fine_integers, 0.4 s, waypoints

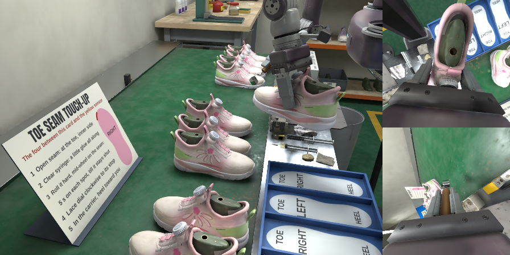R 410 -230 128, 50 63 -60, -37 -47 -80, 22. L 231 231 201, -33 16 -93, 44 90 0, 65. Base. Camera 149 1017 512, 38 -81 -46, -91 -42 0
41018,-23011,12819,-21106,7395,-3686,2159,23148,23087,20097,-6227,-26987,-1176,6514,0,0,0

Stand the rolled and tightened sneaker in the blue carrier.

40984,-22983,12874,-21089,7398,-3696,1222,15858,27504,18203,1664,-27494,244,5521,2,-5,-2
